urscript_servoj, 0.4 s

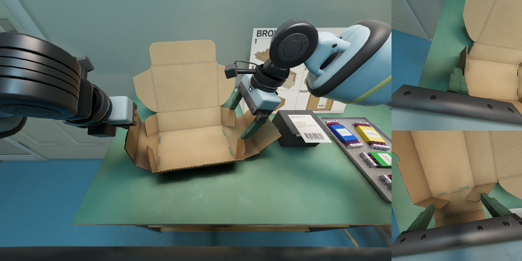R joints 126 39 -79 104 98 -89 -31, 513 -130 100, 2 22 -98, 99 12 4, 109. L joints 139 49 -88 134 76 -91 89, 468 183 126, 49 2 -87, 6 -100 1, 0. Torso joints 292. Base. Head 0 50. Camera 226 0 389, 65 0 -76, 0 -100 0
servoj([2.1953, 0.6794, -1.3749, 1.8209, 1.7184, -1.5609, -0.5370]) # right
rq_move(2) # right
servoj([2.4220, 0.8517, -1.5432, 2.3464, 1.3310, -1.5905, 1.5497]) # left
rq_move(255) # left
set_torso([0.292])
set_base([0.000, 0.000, 0.0000])
set_head([0.0014, 0.8676])

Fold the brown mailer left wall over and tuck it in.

servoj([2.1929, 0.6775, -1.3970, 1.8480, 1.6930, -1.5274, -0.5255]) # right
rq_move(22) # right
servoj([2.4227, 0.8513, -1.5430, 2.3450, 1.3318, -1.5909, 1.5488]) # left
set_base([0.000, 0.000, 0.0003])
